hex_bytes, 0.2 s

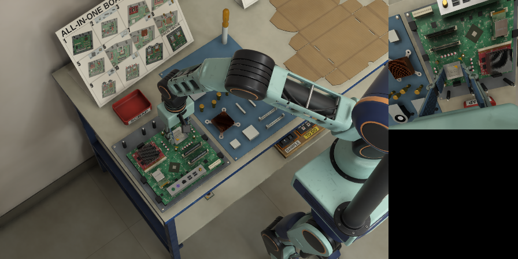R -77 1483 768, 0 100 -1, -79 0 -61, 47. Base. Camera 1521, -2 88 47, 100 2 0

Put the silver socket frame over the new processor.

7FF7FB7CE800800800B82800800800
